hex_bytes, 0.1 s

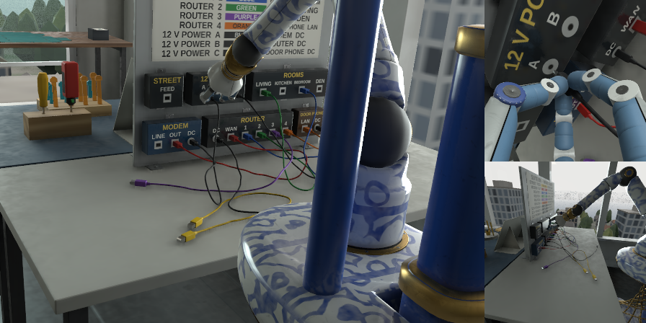R -59 305 1433, -34 59 73, 29 81 -52, 4, tips 0 -6 144, 11 5 146, -12 5 146. Base. Camera 1315, 2 32 95, 100 -7 0

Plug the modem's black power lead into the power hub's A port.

7FF8098157C87E37F4F17800800800800800800800800800800800800
